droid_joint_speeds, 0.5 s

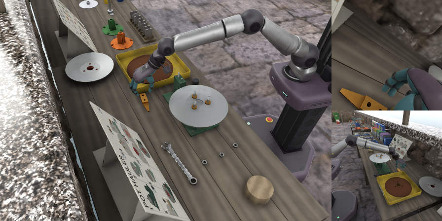R joints 7 59 2 46 5 39 -12, 809 -41 836, 0 0 -100, 100 6 -1, 46, tips 15 17 124, 24 77 125, 6 77 125, -10 40 66, -21 39 60. Torso joints 536. Base. Camera 916 858 1674, -16 -66 -73, -98 22 1

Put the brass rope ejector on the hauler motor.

[0.01, 0.02, 0.01, 0.00, 0.01, -0.02, -0.02, 0.52, 0.000, 0.000, 0.000, 0.000, 0.000, 0.000, 0.000, 0.000, 0.000, 0.000, 0.000, 0.000, 0.000, 0.000, 0.000, 0.000, 0.000, 0.000, 0.000]
